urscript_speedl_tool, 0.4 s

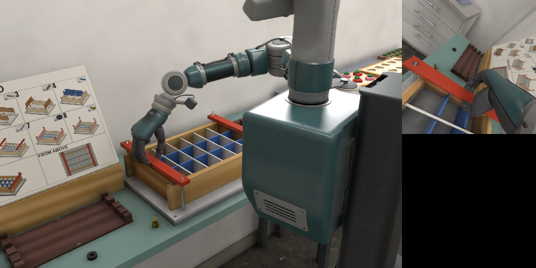R -157 558 1012, 0 100 1, -78 1 -62, 24, tips 15 25 124, 24 64 125, 7 65 125, -10 43 56, -22 42 51. Base. Camera 660, -1 43 90, 100 3 0

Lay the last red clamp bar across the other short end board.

speedl(in_tool([-0.001, 0.000, 0.026, 0.02, -0.01, 0.02]), a=5)
rq_move(230)
set_thumb([0.000, 0.000, 0.000])
set_index([0.000, 0.000, 0.000])
set_middle([0.000, 0.000, 0.000])
set_ring([0.000, 0.000, 0.000])
set_little([0.000, 0.000, 0.000])
set_base([0.000, 0.000, 0.000])
